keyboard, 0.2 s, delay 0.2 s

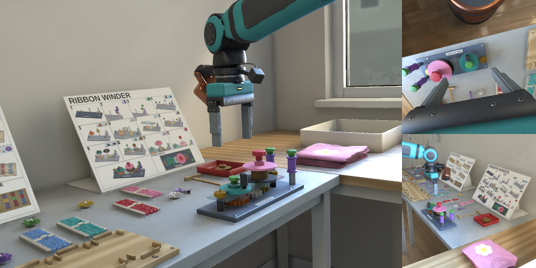R 62 146 911, 0 100 0, -66 0 -75, 99. Camera 311, -1 15 99, 100 6 0

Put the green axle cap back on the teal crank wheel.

> z8
